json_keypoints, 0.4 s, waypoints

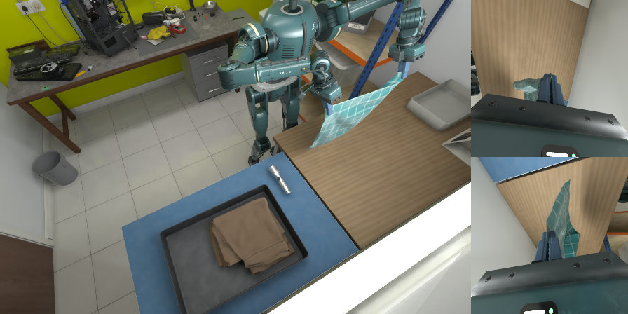R 505 -122 389, 30 29 -91, -95 1 -31, 2. L 506 240 419, 37 15 -92, 93 -10 36, 2. Base. Camera 908 -689 1021, -50 21 -84, 44 90 -4
{"right": {"points": [469.2, -156.4, 498.4, 515.8, -122.3, 392.6, 495.0, -122.0, 385.8]}, "left": {"points": [461.3, 221.7, 528.5, 516.1, 238.9, 422.7, 495.8, 241.1, 414.8]}, "base": [0.0, 0.0, 0.000]}

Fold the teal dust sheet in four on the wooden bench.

{"right": {"points": [468.7, -158.7, 512.8, 517.5, -134.0, 405.6, 498.4, -134.0, 398.8]}, "left": {"points": [469.0, 224.2, 514.4, 518.7, 253.0, 408.6, 499.5, 253.0, 401.6]}, "base": [-0.1, -0.2, 0.000]}
